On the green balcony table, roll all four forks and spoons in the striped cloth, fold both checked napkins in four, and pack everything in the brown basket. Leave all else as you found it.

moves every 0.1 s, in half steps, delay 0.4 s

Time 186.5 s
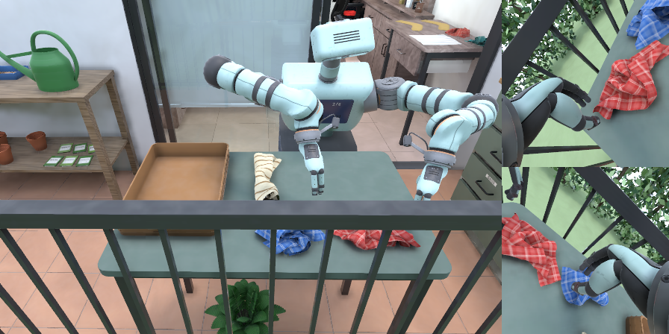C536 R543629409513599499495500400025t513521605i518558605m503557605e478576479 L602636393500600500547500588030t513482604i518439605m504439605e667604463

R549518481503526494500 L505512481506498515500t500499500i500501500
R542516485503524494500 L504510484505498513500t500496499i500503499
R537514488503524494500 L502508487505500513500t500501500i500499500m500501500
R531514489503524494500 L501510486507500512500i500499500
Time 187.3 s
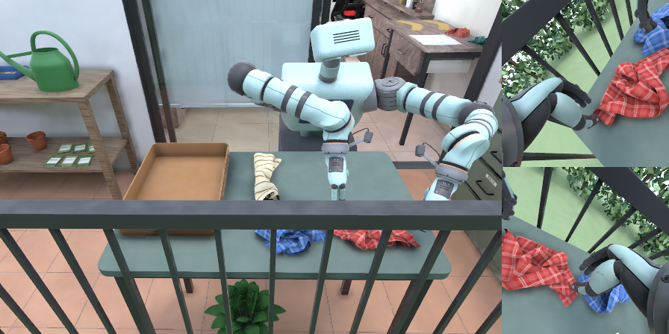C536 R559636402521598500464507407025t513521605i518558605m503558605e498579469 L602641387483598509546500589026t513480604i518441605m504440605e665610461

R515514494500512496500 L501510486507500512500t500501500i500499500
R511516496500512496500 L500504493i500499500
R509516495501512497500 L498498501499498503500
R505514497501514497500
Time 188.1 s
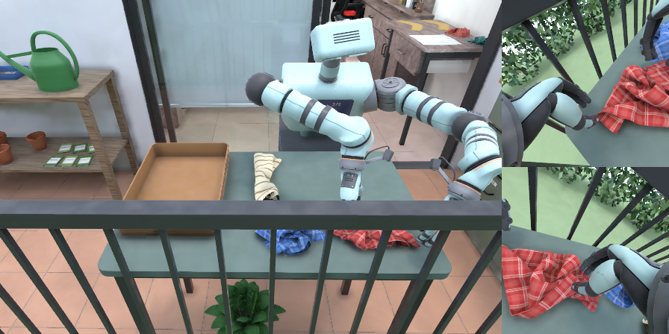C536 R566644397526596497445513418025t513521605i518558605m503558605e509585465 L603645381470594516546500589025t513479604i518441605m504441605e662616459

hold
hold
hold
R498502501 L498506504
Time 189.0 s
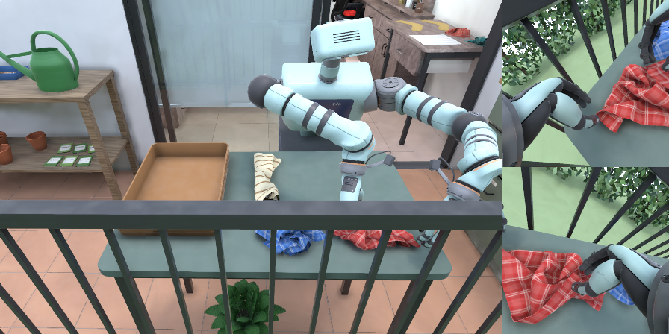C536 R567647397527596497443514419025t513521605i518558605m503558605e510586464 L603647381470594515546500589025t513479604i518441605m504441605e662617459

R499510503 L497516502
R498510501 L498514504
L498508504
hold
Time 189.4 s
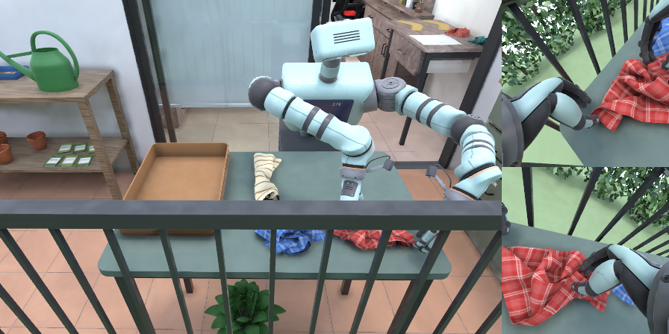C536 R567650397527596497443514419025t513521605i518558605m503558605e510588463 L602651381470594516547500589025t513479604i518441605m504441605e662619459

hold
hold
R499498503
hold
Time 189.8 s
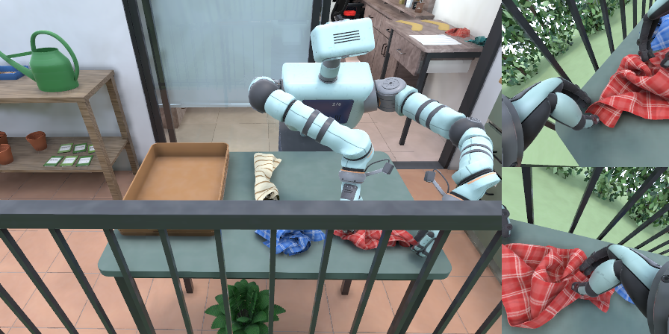C536 R567652396527596497443514419025t513521605i518558605m503558605e511589463 L602654381470594516547500588025t513479604i518441605m504441605e662620459

hold
R498498504
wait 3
Rt500504499i500498500m500499500 Lm500499500
Rt501514496i500492498m500496499 Lt500493499i500504500m500502500
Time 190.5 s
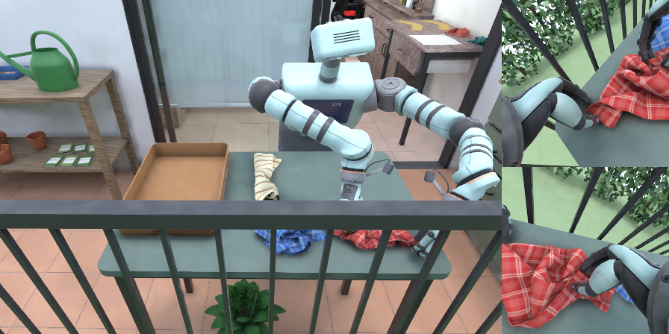C536 R567652397527596497443514419025t513521605i518558605m503558605e510589463 L602654381470594516547500588025t513479604i518441605m504441605e662620459

R499496503t503525491i499485495m500492497 Lt500498500i500501500m500501500
Rt503528488i499482493m500490496 Lt500496500i500504500m500504500
Ri500486495m500492497 L498496504500498500500t500498500i500504500m500504500
R500498504t502514493m500495499 Lt500497500m500504500
Rt502514493i500487495m500496499 Lt500497500i500504500m500504500
Rt502514493i498486494m500495499 Lt500497500i500504500m500504500
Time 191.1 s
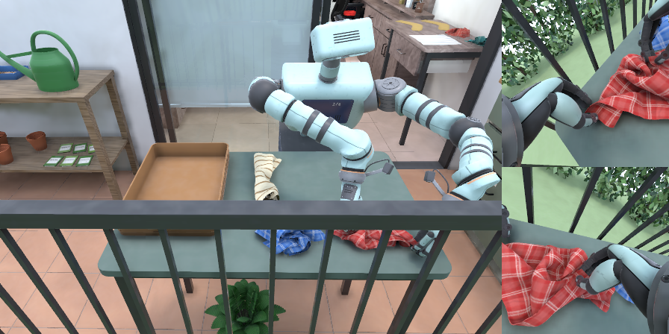C536 R567652397527596497443514419001t514537600i517548602m503553603e511589463 L602654381470594516547500588021t513476604i518443605m504442605e662620459

Rt502515493i498486494 Lt500497500i500504500m500504500
R498496504502502499500t502515492i499485493m501495499 Lt500497500i500505500m500504500
Rt503515492i501484493m501495499 Lt500497500i500505500m500504500
Rt503516492i500483493 Lt499497500i500505500m500504500
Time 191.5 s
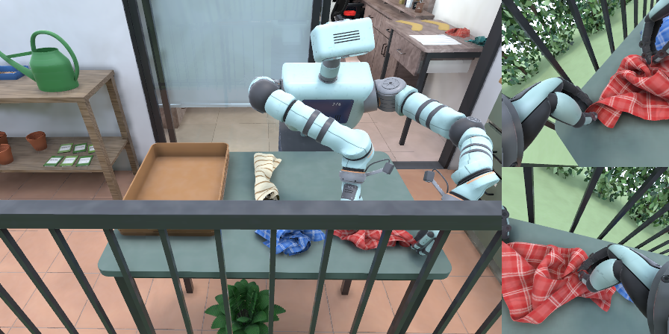C536 R567652397527596497443514419000t514541599i518547603m503547602e511589463 L602654381470594516546500589012t513473604i518449605m504448605e662620459

Rt503516491m500494498 Lt499497500i500505500m500504500
Rt503517491i500483492 Lt500496500i500505499m500504500
Rt502517490i496483492m500493497 Lt500496500i500506499m500505500
Lt500496500m500505500
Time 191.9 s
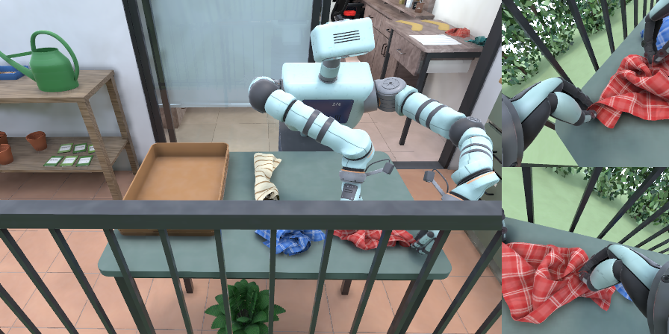C536 R567652397528596498442515420000t513542600i516547604m504546603e511589463 L602654381470594516546500589003t513469604i518454605m504453605e662620459

Lt500495500i500505499m500505500
Rt502518489 Lt500493500m500505500
Ri497483491m501494497 Lt501492499
Lt502486495i498508496m500505497
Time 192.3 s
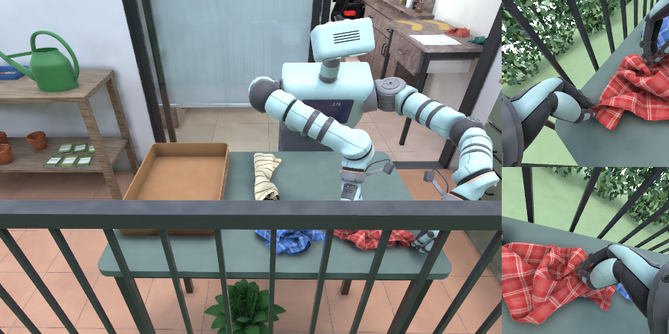C536 R567652397528596498442515420000t515542600i520546604m503545603e511589463 L602654381470594516546500589000t512468605i518458606m504457605e662620459

Rt502518490i497482491 Lt504472489i497516492m501510494
R497496502 Lt505462481i496522487m502513492
Lt506462481
Rt502519489m500493497
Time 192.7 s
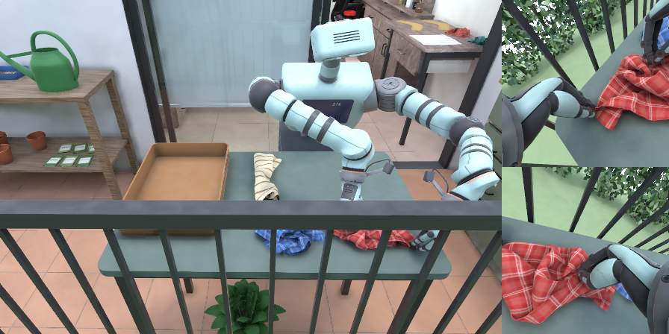C536 R567652397528596498442515420000t514542600i518546604m504544603e511589463 L602654381470594516546500589000t512467606i518460605m503460606e662620459

hold
hold
Ri497480490
hold
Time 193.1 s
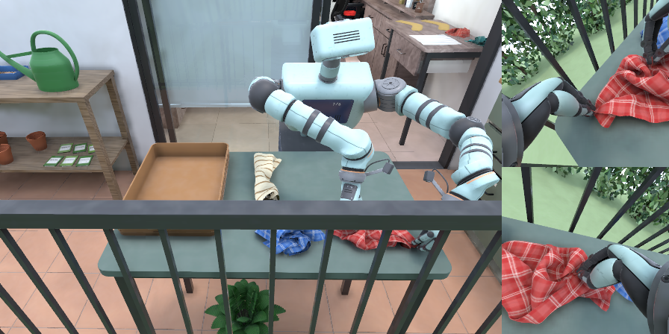C536 R567652397528596498442515420000t514543601i519547605m503544604e511589463 L602654381470594516546500589000t510463605i518462604m503461606e662620459

Rm501492496
hold
Rt502520488
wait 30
Li496520488
hold
hold
hold
hold
hold
hold
hold
hold
hold
hold
hold
hold
hold
hold
hold
hold
hold
hold
hold
hold
hold
R497478502497494502500 L499478505501496497500
R496460500496488505500 L500460507500494496500
R494454501496486505500 L499450510497494495500
R492452502496488505500 L500450512497492495500
R492452502496488505500 L501452513497492495500
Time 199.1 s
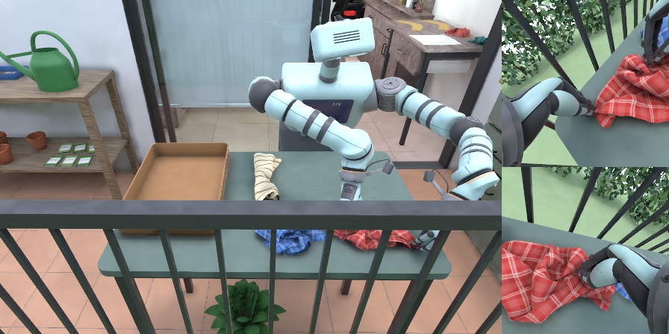C536 R567651397527596497443513419000t514543601i519547605m503544604e510588463 L602653381470594516545499589000t510463605i518462604m503461606e662619459

R495452503496488505500 L502450515497492495500e502466503
R494452506496488505500 L501446518498492492500
R493448508496486505500 L503444521499492494500
R492446514498486504500 L503442526499492494500
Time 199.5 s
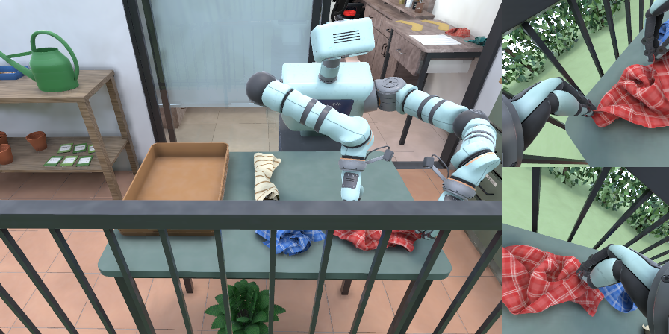C536 R566641397523597497451509413000t514543601i519546605m503544604e508583466 L602642383473595512540500592000t510463605i518462604m503461606e664613460

R493444516499488503500 L504440530499492494500
R492442518499488503500 L505440532499490494500
R492440523498486504500 L507440535499490494500
R493442527498486504500 L507440540499492494500
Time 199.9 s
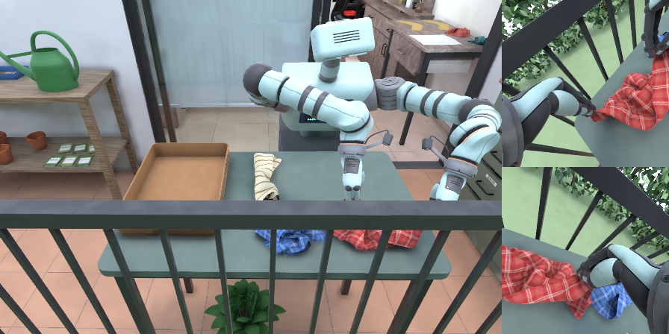C536 R565631398520598496459505409000t514543601i519547605m503543604e507579468 L603632386476597509535499594000t510463605i518462604m503461606e665606462

R494444529498488504500 L506440543499492494500
R494446529499488505500 L506444543499492494500
R492448530500488504500 L506446543499490494500
R492452530499488503500 L503450542499490494500
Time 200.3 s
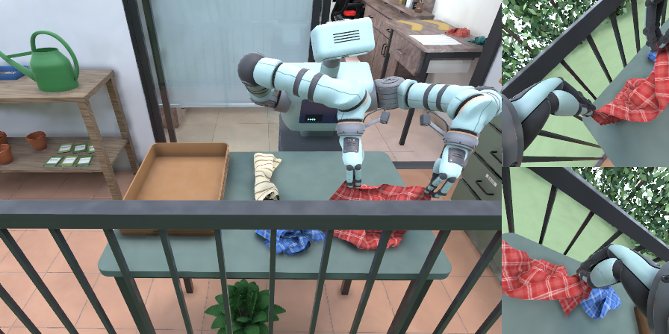C536 R563619402518598497469503405000t514543601i519547605m503543604e503573472 L605620393480598506528499596000t510463605i518462604m503461606e668598465

R494456529498488504500 L503454542499492494500
R496460533499488503500 L503460542500492496500
R496462533501492502500 L503462542501492497500
R495464535499492503500 L504464544500494496500
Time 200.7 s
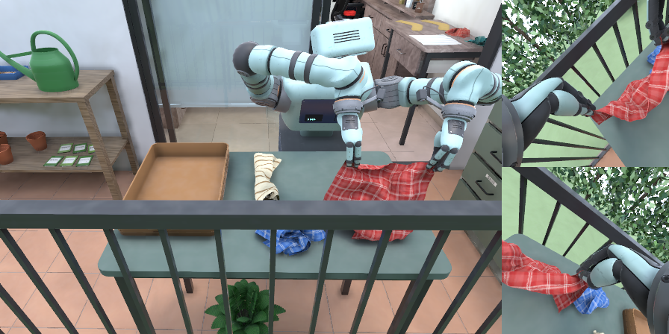C536 R562607409515599497479501402000t514543601i519547605m503543604e499566478 L607607403484599503520500598000t510462605i518462604m503461606e671589471

R494466538500492504500 L503466545500494496500
R496468541502494503500 L504466546501492497500
R497470543501494502500 L504468546501492497500
R495472544501492502500e483500507 L504472546501494497500
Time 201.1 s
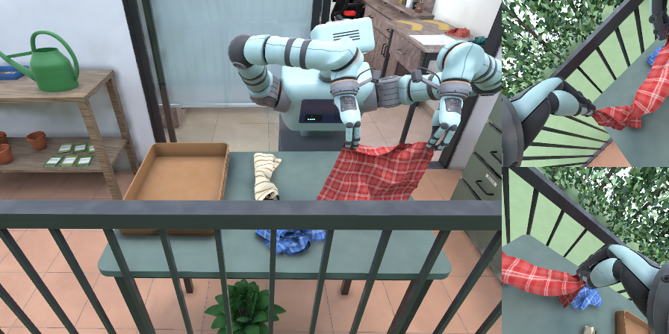C536 R561599415513599497486499401000t514543601i519547605m503543604e496562483 L608599412487599502515500599000t510462605i518462604m503461606e673584475

R496474546501492502500e482508501 L503474549501494497500
R497476548502494503500e484506500 L501476550502492496500
R496478546500494504500e487504501 L502478547501492497500
R496486530 L502486531501496497500
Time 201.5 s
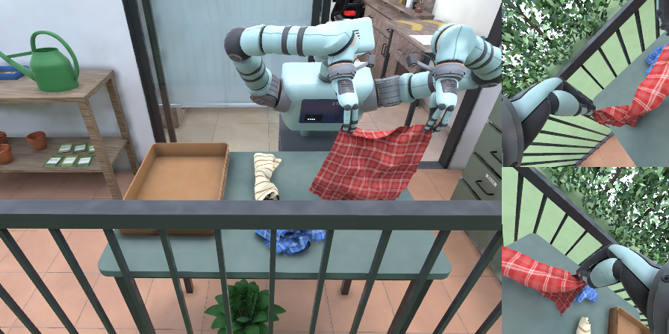C536 R560592425511599499492500400000t514543601i519547605m503543604e493560487 L609593422489599501509500600000t510462605i518462604m503461606e675580480

R500496512
R500498500
hold
hold
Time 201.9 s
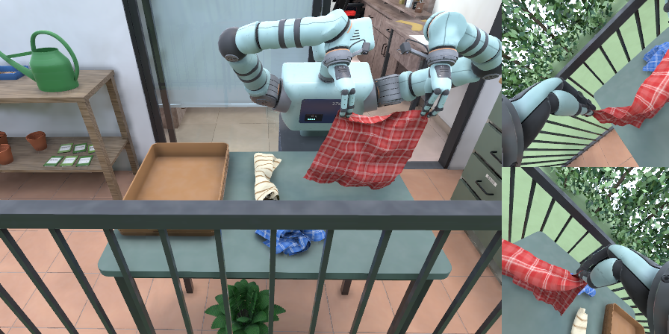C536 R560589433509600499496499400000t514543601i519547605m503543604e489560488 L610589431491600501504500600000t510462605i518462604m503461606e676576484

hold
R499496505 L499494505
L498494504
R499496503
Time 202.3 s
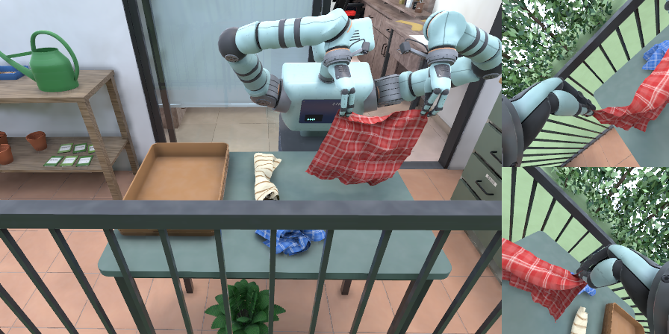C536 R560589433509600499496500400000t514543601i519547605m503543604e490560488 L610589431491600501504499600000t510462605i518462604m503461606e676576484

Rt503520488
L499496503
hold
hold
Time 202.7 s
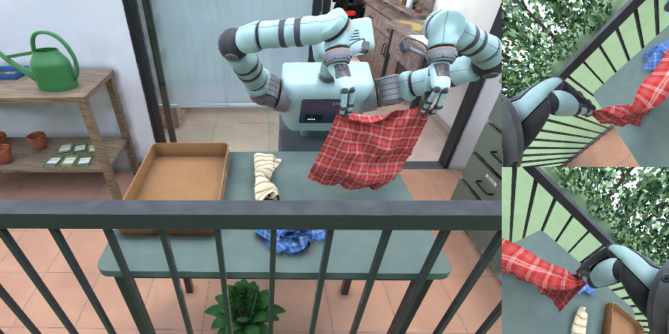C536 R560589433509600499496500400000t514543601i519547605m503543604e490560488 L610589431491600501504499600000t510462605i518462604m503461606e676576484

R499498503
hold
Ri497479490
hold
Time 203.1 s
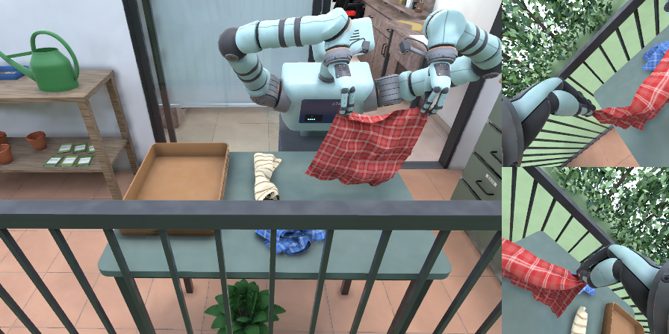C536 R560588433509600499496500400000t514543601i519547605m503544604e490560488 L610589431491600501504499600000t510462605i518462604m503461606e676576484

hold
Ri497479489m501492496
hold
hold
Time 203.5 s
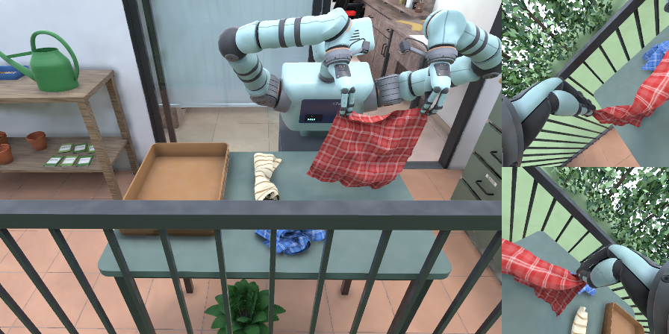C536 R560589433509600499496500400000t514543601i519546606m503543604e490560488 L610589431491600501504499600000t510462605i518462604m503461606e676576484

hold
hold
hold
hold
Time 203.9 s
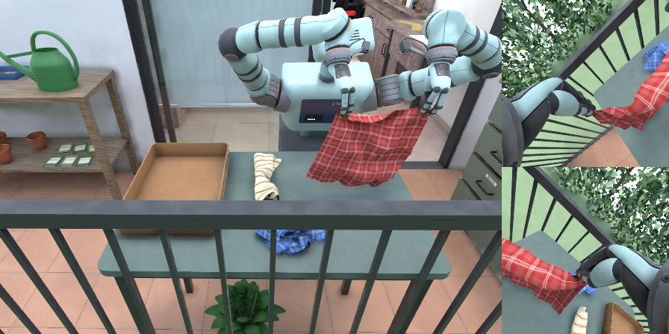C536 R560589433509600499496500400000t514543601i519546606m505544604e490560488 L610589431491600501504499600000t510462605i518462604m503461606e676576484

hold
hold
hold
hold
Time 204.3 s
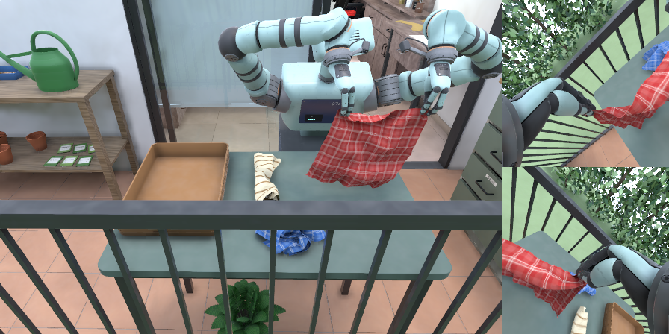C536 R560589433509600499496500400000t514543601i519546606m505544604e490560488 L610589431491600501504499600000t510462605i518462604m503461606e676576484

hold
hold
hold
hold
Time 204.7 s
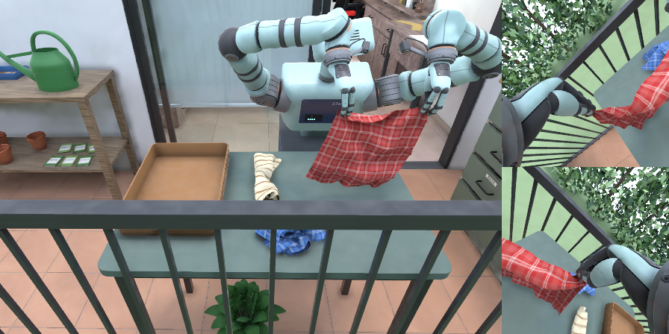C536 R560589433509600499496500400000t515543601i519547606m505544604e490560488 L610589431491600501504499600000t510462605i518462604m503461606e676576484

hold
R492502502500496500500 L497500511
R483506503 L494506517497504499500
R481506504500496500500 L490508519
R481506504500494500500 L491506521500504500500
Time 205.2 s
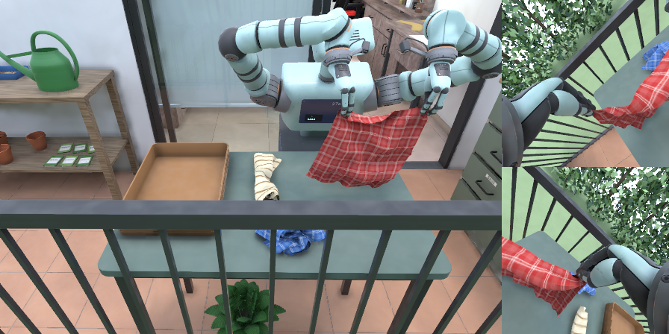C536 R560589433509600499496500400000t514543601i519547606m505544604e490560488 L610589431491600501504499600000t510462605i518462604m503461606e676576484

R482508501 L493506520500504500500
R482508501500496500500 L495506519500504500500
R483508503500496500500 L495506519500504500500
R483506503500496500500 L493506520500506500500
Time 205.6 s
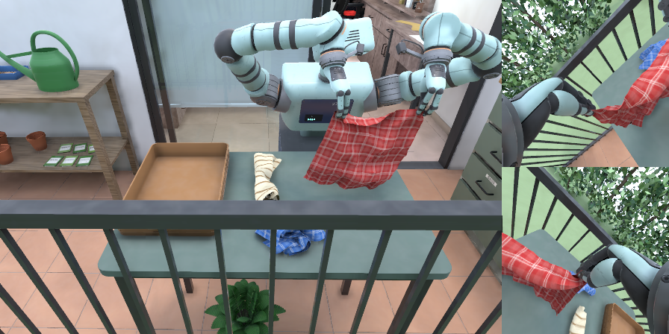C536 R557591434509600500500500400000t514543601i519547606m505544604e486562488 L609591435491600500507500600000t510462605i518462604m502461606e677576485

R483506503500494500500 L493506520
R483506503 L494506517500504500500
R489504502500498500500 L495502512
hold
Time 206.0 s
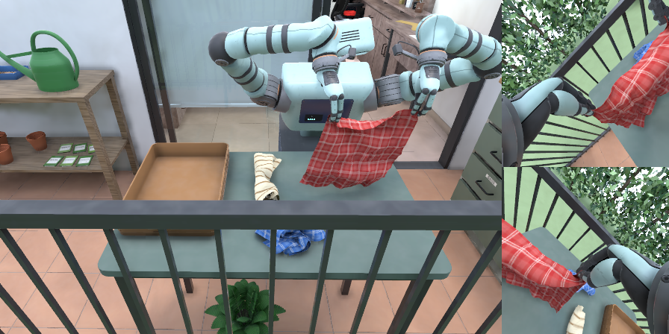C536 R553593433509600500502500400000t514543601i519547606m505544604e481564489 L608593439491600500511501599000t510462605i518462604m502460606e679577487

L499498503
R499496503
hold
hold
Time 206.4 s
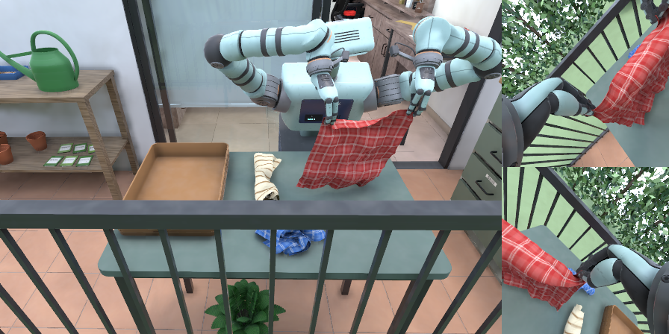C536 R551594433509600500505500400000t514543601i519547606m505544604e479565489 L607594441491600500513501599000t510462605i518462604m502460606e680578487

hold
R498498501 L500498500
hold
hold
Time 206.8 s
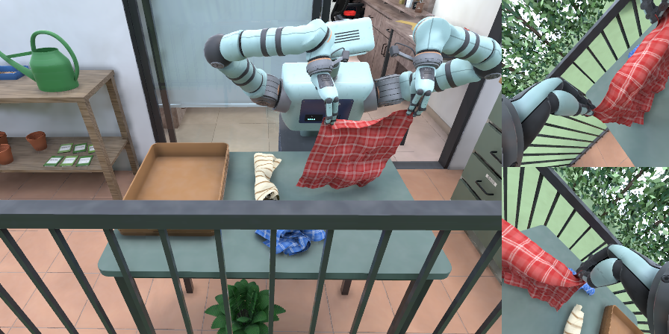C536 R551594433509600500505500400000t514543601i519547606m505544604e479565489 L607594441491600501513501599000t510462605i518462604m502460606e680578487

hold
hold
hold
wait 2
R500498500500498488500 L501498502501502497500
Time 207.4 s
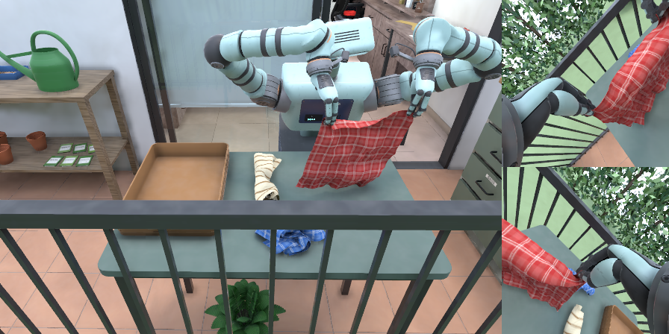C536 R551594433509600500505500400000t514543601i519547606m505544604e479565489 L607594441491600501513501599000t510462605i518462604m502460606e680578487

R500498500501496478500 L501498502500504496500
R498500501503496473500 L501498502500504496500
R498500501503496473500 L501498502500504496500
R498500501501498474500 L501498502498504497500
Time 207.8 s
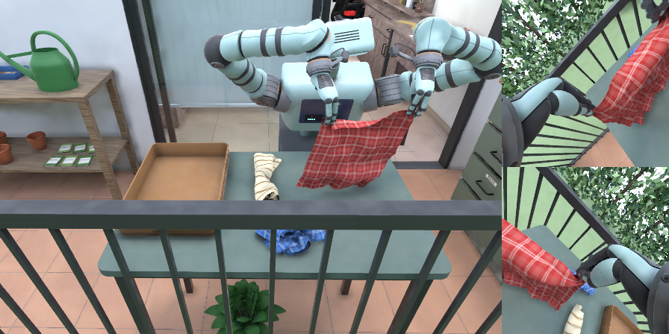C536 R551594433510599500505500400000t514543601i519547606m505544604e478566489 L607594441491600501513501599000t510462605i518462604m502460606e680578487

R498500501501498474500 L501500502498504497500
R500500500503496473500 L503500501500504496500
R500502500503496473500 L503498501500504496500
R498502501503496473500 L503498501500504496500
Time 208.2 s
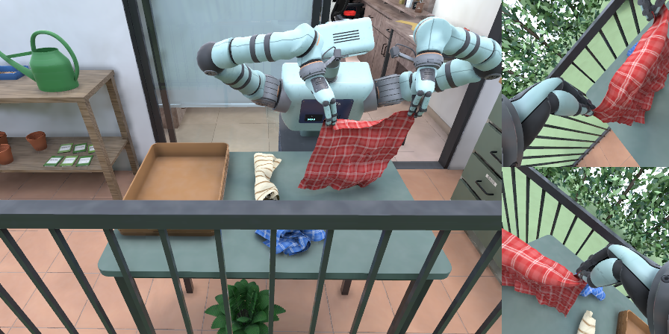C536 R551595433529596503508500400000t514543601i519547606m505544605e471572489 L607595440495600501516500599000t510462605i518462604m502460606e680578487

R498500501501496474500 L502498503500504496500
R501500502501496474500 L502500503500504496500
R501500502502496476500
R500500500503498485500 L503498501499502498500
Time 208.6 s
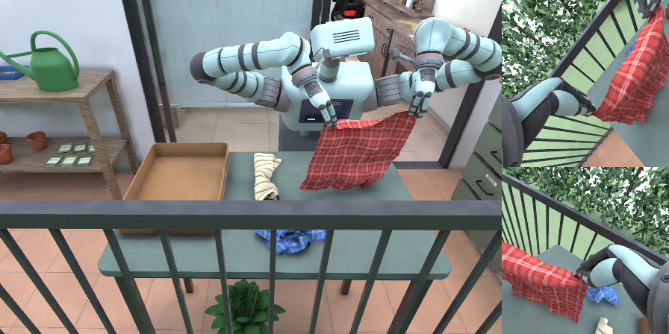C536 R552595432548588505510500401000t514543601i519548606m505544605e465579489 L608595440498600500519500598000t510462605i518464603m502460606e680578486

Rt502520488
hold
hold
hold
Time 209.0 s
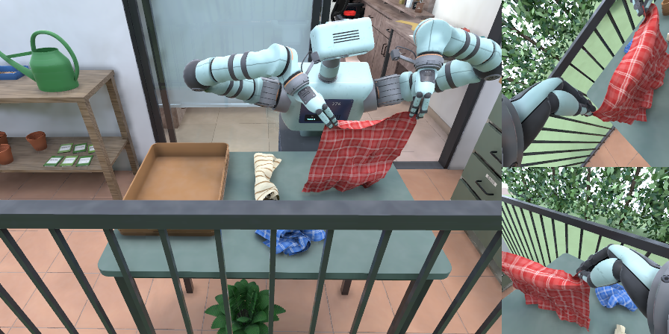C536 R552596432563577508513499401000t514543601i519548606m505544605e461584490 L609596440500600500521500598000t510462605i518464603m502460606e680578486

hold
hold
R502498503
hold
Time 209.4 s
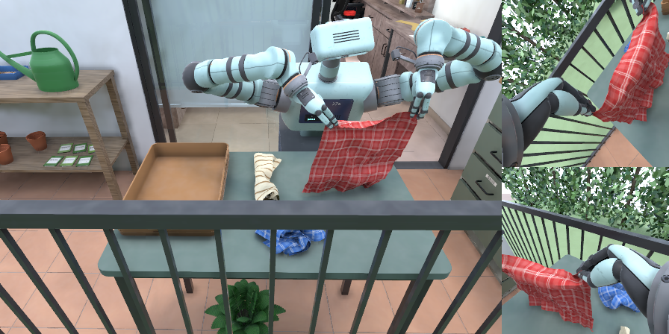C536 R553596432564576508513500401000t514543601i519548606m505544605e460584490 L609596440500600500522500598000t510461605i518463603m502460606e680578486

R501498502
hold
hold
hold
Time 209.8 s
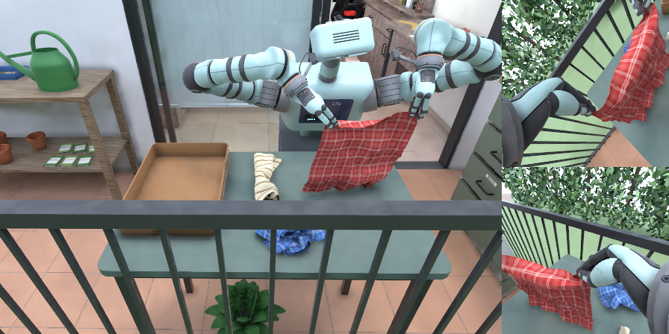C536 R553596432564577508513500401000t514543601i519548606m505544605e461584490 L609596440500600500522500598000t509461605i518464603m502460606e680578486

hold
hold
hold
R498508489 L500508488
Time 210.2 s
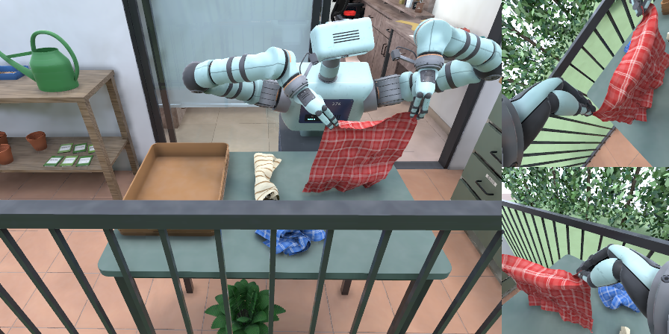C536 R553596432564577508513500401000t514543601i519548606m505544605e461584490 L609596440500600500522500598000t509461604i518463603m502459606e680578486

R498520476 L504520475
R500526468 L504526467
R501524465 L503526466
R501526465 L504526467
R502528467 L505526465
R504530463 L506530462
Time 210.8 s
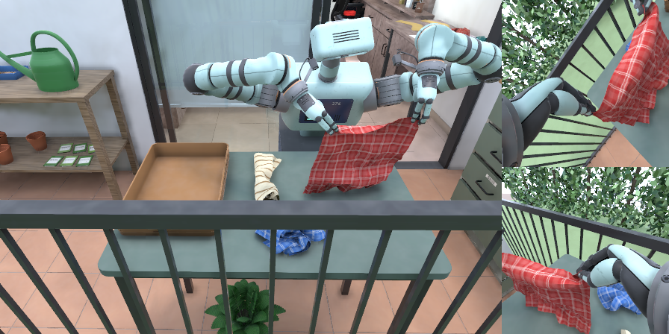C536 R553600427564577508513500401000t514543601i519548606m505544605e461586487 L610600435500600500522500598000t509461604i518463603m502459606e680581484

R507532459 L506532462
R508532461 L506532462
R507530464 L506530462e495518484
R505528465 L505528465e494514485
